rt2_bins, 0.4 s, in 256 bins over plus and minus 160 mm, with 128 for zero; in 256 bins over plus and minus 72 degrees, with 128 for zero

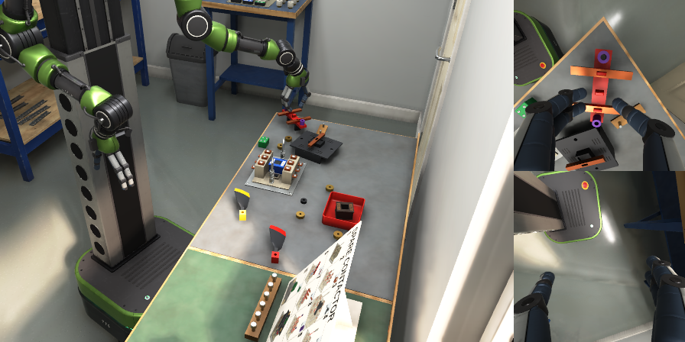R 175 -201 888, 4 -1 -100, 100 -5 4, 126, tips 0 -75 146, 12 74 147, -12 74 147. L 316 569 842, -1 -2 -100, 46 89 -3, 36, tips 0 27 146, 12 -26 147, -12 -26 147. Base. Camera 1188 -874 1732, -48 66 -58, 80 60 2

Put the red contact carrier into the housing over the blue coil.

0 128 128 128 128 128 128 0 128 128 128 128 128 128 128 128 128 128 128 99 128 128 128 198 128 123 128 128 132 128 128 133 128 128 128 128
